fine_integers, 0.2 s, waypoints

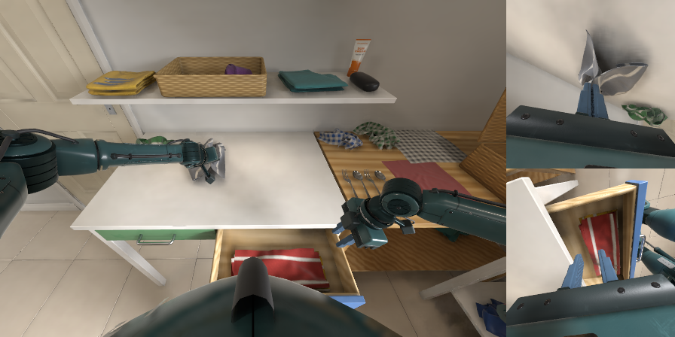R 350 -243 917, 7 24 -97, -100 0 -8, 27. L 663 175 935, 70 -4 -71, -17 96 -22, 2. Base. Head 0 43. Camera 112 0 1404, 73 0 -68, 0 -100 0
35017,-24345,91684,-20664,20531,1715,2744,66318,17480,93549,-3103,23510,-1837,201,0,0,0,-4,7503

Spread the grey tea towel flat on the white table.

36427,-24755,93252,-20122,20086,2739,2744,63402,16137,96720,-3706,24413,-2522,0,18,2,0,22,7476
